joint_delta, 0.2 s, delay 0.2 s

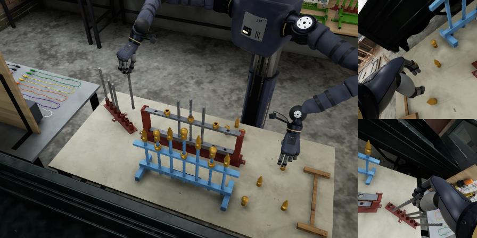R joints 95 60 -98 93 -115 53 -136, 644 -340 383, 9 0 -100, 100 -2 9, 4, tips 15 37 124, 24 55 125, 6 58 125, -10 42 56, -22 42 51. L joints 58 80 -103 115 15 -49 99, 420 419 143, 0 0 -100, -91 -42 0, 40, tips 15 -19 124, 24 -74 125, 6 -74 125, -10 -40 66, -21 -39 59. Torso joints 852. Base. Camera 1343 652 1252, -51 -48 -71, -68 73 -1

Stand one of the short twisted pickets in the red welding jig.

R550518516660507581551496t501512496i499494497m500493497r500500500l500500500 L502503501503504499496500t500500500i500501500m500501500r500500500l500500500 T497 B500500500
